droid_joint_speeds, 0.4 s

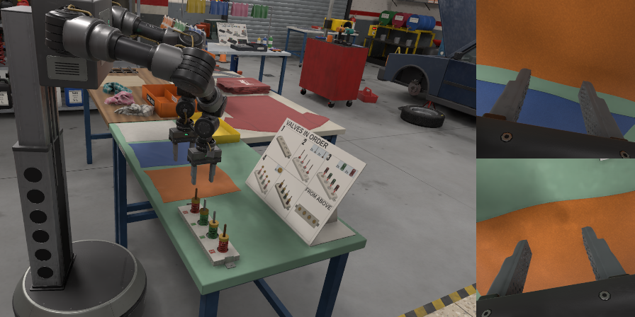R joints 85 25 -124 96 -55 -8 -130, 486 -221 57, 0 0 -100, -94 -34 0, 57. L joints 81 -10 -120 85 -61 -7 115, 421 -33 57, 0 0 -100, -94 -34 0, 54. Torso joints 845. Base. Camera 360 -1425 697, 18 89 -41, 98 -15 11

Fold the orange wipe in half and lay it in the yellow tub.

[-0.15, -0.04, -0.04, -0.20, 0.11, -0.02, -0.13, 0.48, -0.20, -0.02, 0.01, -0.25, 0.01, -0.08, -0.20, 0.51, -0.006, 0.000, 0.000, 0.000]
